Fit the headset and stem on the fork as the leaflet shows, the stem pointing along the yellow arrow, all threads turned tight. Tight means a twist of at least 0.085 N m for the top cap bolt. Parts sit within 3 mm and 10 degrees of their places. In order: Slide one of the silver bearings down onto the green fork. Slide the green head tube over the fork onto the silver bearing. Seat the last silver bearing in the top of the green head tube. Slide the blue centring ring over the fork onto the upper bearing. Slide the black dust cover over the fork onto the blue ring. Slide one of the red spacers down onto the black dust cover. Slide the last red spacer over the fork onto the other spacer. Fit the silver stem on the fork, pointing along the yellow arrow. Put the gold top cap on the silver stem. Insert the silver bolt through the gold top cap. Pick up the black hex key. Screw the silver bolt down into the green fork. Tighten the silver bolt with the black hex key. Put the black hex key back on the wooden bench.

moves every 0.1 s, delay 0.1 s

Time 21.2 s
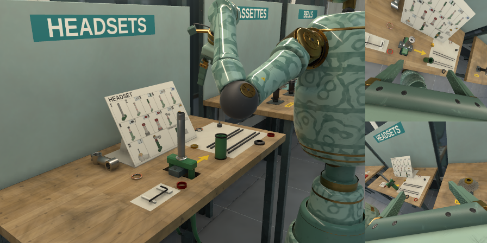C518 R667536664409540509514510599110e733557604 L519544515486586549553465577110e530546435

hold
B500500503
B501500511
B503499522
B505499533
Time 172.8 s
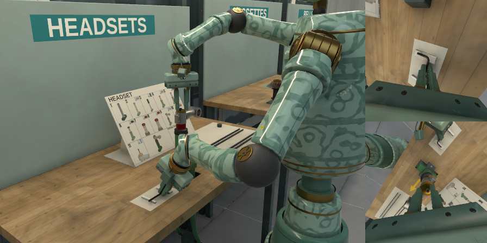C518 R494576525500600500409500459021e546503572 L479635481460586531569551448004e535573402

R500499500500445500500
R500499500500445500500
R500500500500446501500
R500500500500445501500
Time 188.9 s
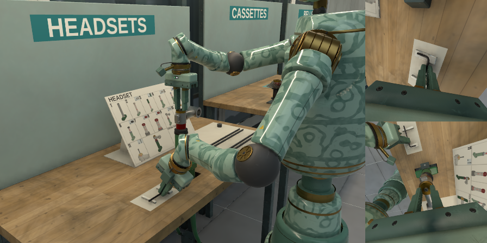C518 R494576525500600500420500560021e546542571 L479635481460586531569550448004e535573402

hold
R501500500500501500479
hold
R501499499500500500500
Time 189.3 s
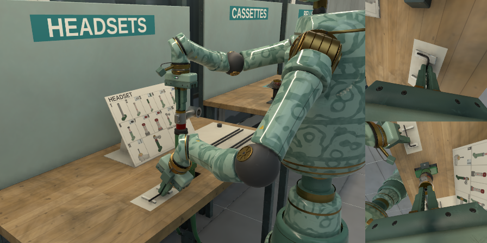C518 R494576525500600500421500561009e546542571 L479635481460586531569550448004e535573402

hold
R501499500500504500500
R501500499500523499500
R501500499500544499500e500492505
R501500499499553499500
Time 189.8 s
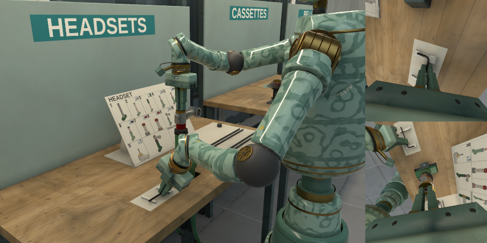C518 R494576525500600500438500578009e546540572 L479635481460586531569550448004e535573402

R501500500499554499500
R501500500500554499500
R501500500500555499500
R501500500500555499500
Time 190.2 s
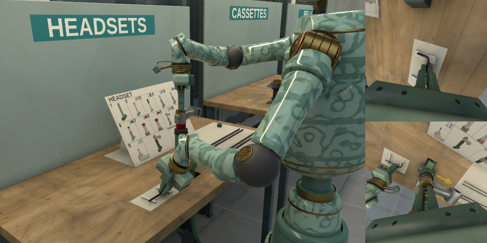C518 R494576524499600500516500599008e545534575 L479635481460586531569551448004e535573402

R501500501500555498500
R501500501500555498500
R502500501500552499500
R502500502500539499500
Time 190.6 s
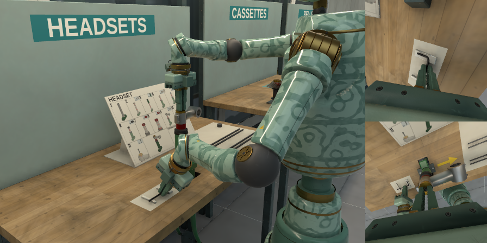C518 R494576524500600500584501554008e545527576 L479635481460586531569551448004e535573402

R502500502500526499500
R502500502501520499500
R503500502501518499500
R503500502500518499500
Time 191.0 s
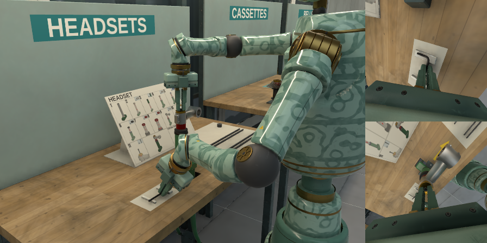C518 R493576524499600500599501516008e545524576 L479635481460586531569551448004e535573402

R503500502500518499500
R503500502501517498500
R503500502501517498500
R503500502500518499500
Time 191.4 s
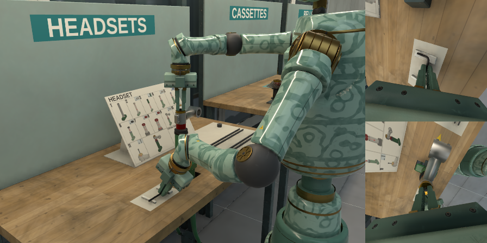C518 R493576524499600500599501489008e545522576 L479635481460586531569551448004e535573402

R504500502500518499500
R504500502501518499500
R504500502501520498500
R504500501500533498500
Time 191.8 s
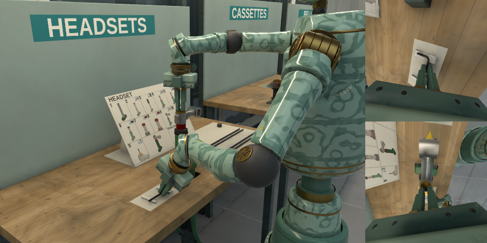C518 R493576524499600499591501457008e545520576 L479635481460586531569550448004e535573402

R504500501500547498500
R505501501500553498500
R505501501500555498500
R505501500500555497500
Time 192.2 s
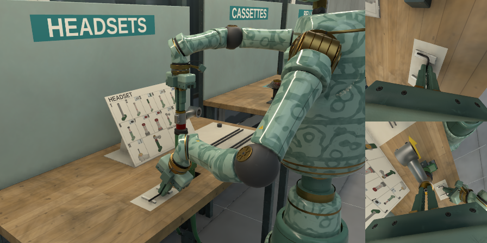C518 R493576525498600500535500406008e545514576 L479635481460586531569550448004e535573402

R505501500500555497500
R505501500500554498500
R505501500500552498500
R505501500500540498500
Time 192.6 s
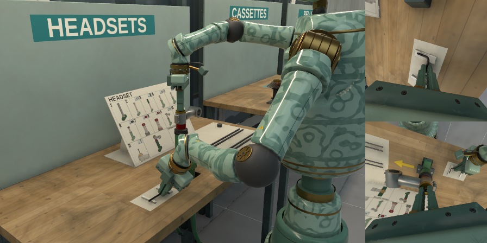C518 R493576525498600500465499407008e546507574 L479635481460586531569550448004e535573402

R505501500500526498500
R505501500500519498500
R505501500500518498500
R504501500500518498500
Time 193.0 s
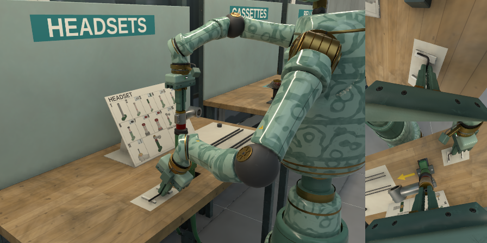C518 R493576525499600500428499431009e546504572 L479635481460586531569550448004e535573402

R504501500500518498500
R501499500500496500500 L501499500
hold
hold
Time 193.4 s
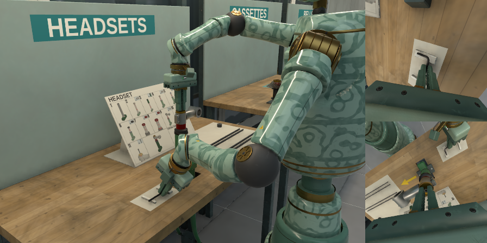C518 R493576525499600499424499435009e546504572 L479635481460586531569550447004e535573402

hold
hold
R502499500500519500500
R502499500500535500517
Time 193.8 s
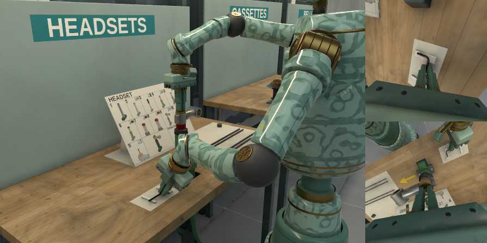C518 R493576525499600499414498449011e546503572 L479635481460586531569550447004e535573402

R501499500500526499500
hold
R500500501
hold
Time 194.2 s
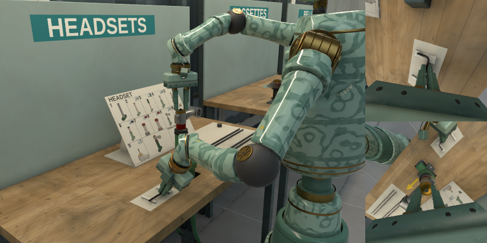C518 R493576525499600499407499463025e546502571 L479635481460586531569550447004e535573402

hold
hold
R501492500 L501492500
R502484503501499501500 L502483500499502500500
R509482518505492504500 L507473499494513501500
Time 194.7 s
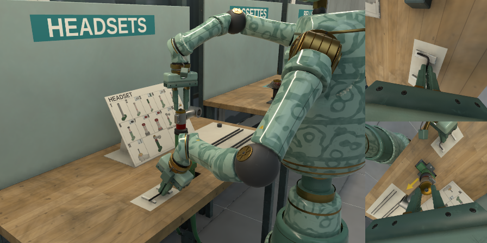C518 R493574525499600500407499463025e547499571 L479633481460587531569550447004e534571401

R517485535509484506500 L514467498488525502500
R522489545511480507500 L519465500484534502500
R524492549512479508500 L521466500483539502500
R523494549512478508500 L521468501485542501500
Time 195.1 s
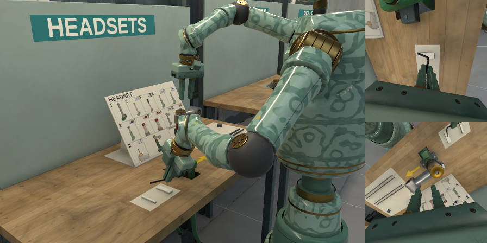C518 R500568541488599511419496442025e556490587 L485619481470591528539539417004e527562398

R523494549513478508500 L520468503487544500500
R523494549512478510500 L519469506492545500500
R522493548509478512500 L519469508496546501500
R522493547508478513500 L517469511499546502500
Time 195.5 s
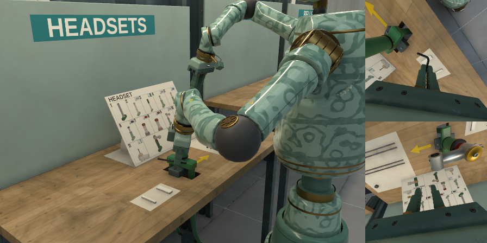C518 R509565563467592520443498418025e571488608 L494605483488595528477525406004e522554398

R522493545507479513500 L516470513502545503500
R521492544507479513500 L514471515505545505500
R520492540506481512500e568528536 L513473517508543508500
R516494530505486509500e556522523 L510474519513540513500
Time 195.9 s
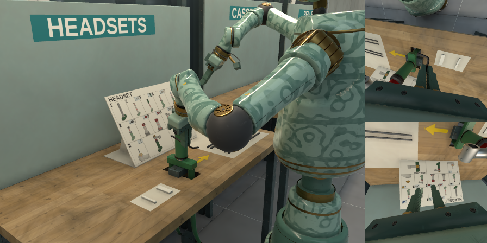C518 R517562583444582514474498404025e599499629 L500592489503593536421524444004e518551401

R510496519504491506500 L508475520517537517500
R504498509502496503500 L506476521518535521500
L504476523518533525500e507514502
L503477525517531528500
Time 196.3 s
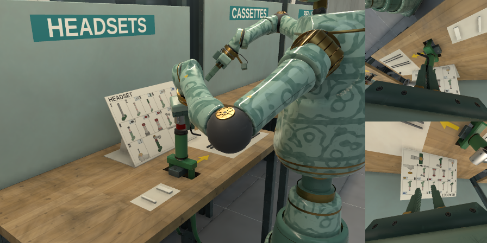C518 R521561590436576510486500401025e609504632 L503581498503583555400504500004e520555401

L503477526516529531500
L502478527514526534500
L500478528512523537500
L499479530509520539500e501521522
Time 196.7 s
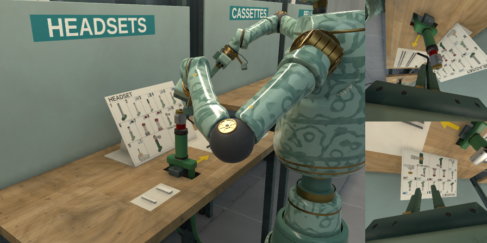C518 R521561590436576510485500401025e609503632 L503571510493569572419453536004e521562406

L498481530507517540500
L498484528505515539500
L498489523503512534500
L498497516501507522500
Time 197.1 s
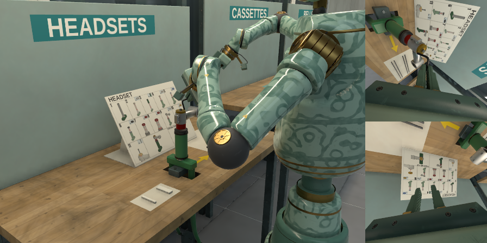C518 R521561591436576510485500401025e609503632 L502564523476554581470417546004e521569416

L500504509500502509500
L501504503501500502500
hold
L500500499500500500500
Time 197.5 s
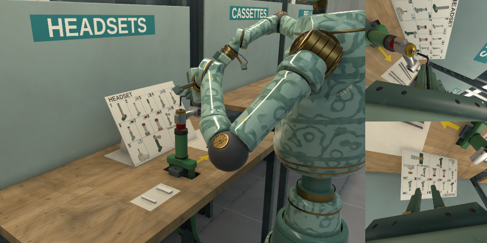C518 R521561591436576510485500401025e609503632 L501565526472549582484413547004e522572418

hold
R500500500 L500501500
L501504500
L501506501
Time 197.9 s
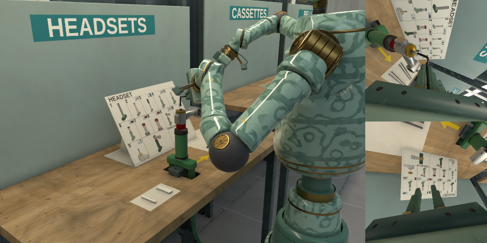C518 R521561591436576510485500401025e609503632 L501565526472549582484413547004e522572418

L501505501
hold
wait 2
L500500499
L500501499
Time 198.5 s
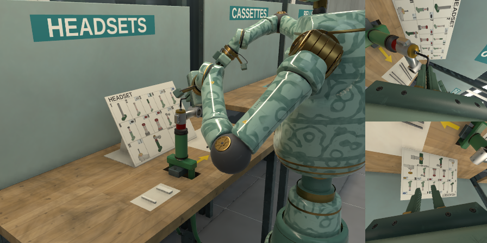C518 R521561590436576510485500401025e609503632 L501567527472549582484413547004e523573417

L500501499500501500500
L500501499500503500500
L500501499500505500500e500499497
L501501499500506500500e500497496
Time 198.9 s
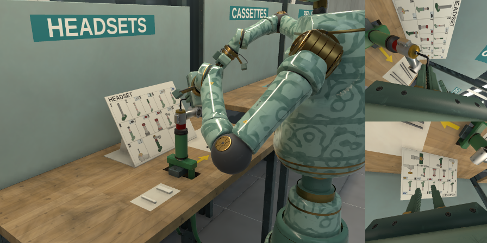C518 R521561590436576510485500401025e609503632 L501568526475549583486413547004e523572416

L501501498500506500500
L501501498500507500500
L501501498500507500500
L500501498499506500500
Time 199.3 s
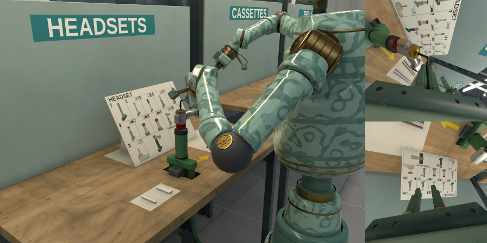C518 R521561590436576510485500401025e609503632 L502568526483549585490413548004e523570413

hold
hold
hold
hold
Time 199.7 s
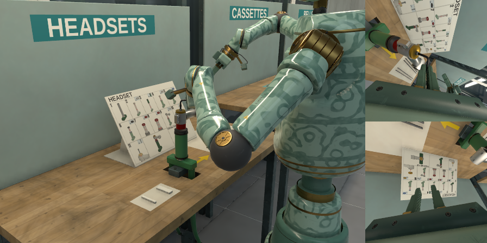C518 R521561591436576510485500401025e609503632 L502568525487550586492413549004e522569413

L501501498500507500500
L501501496500514500500
L501501495499517500500
L500502495499516501500
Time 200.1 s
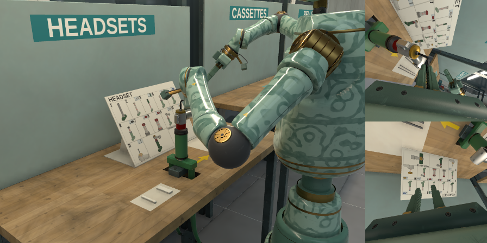C518 R521561590436576510485500401025e609503632 L502568524502549587501413549004e520565411

L500501495499516501500
L499501495499516500500
L499501496499516500500
L499502496499516501500
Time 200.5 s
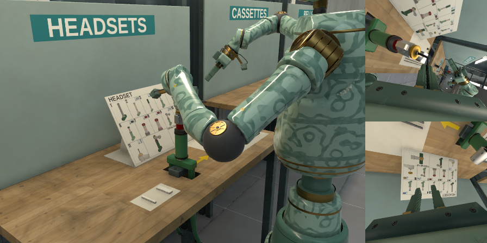C518 R521561591436576510485500401025e609503632 L502568522523549584512413547004e517562413

L498502496499516501500
L498501496499515501500
L499501497499510501500
L499501499
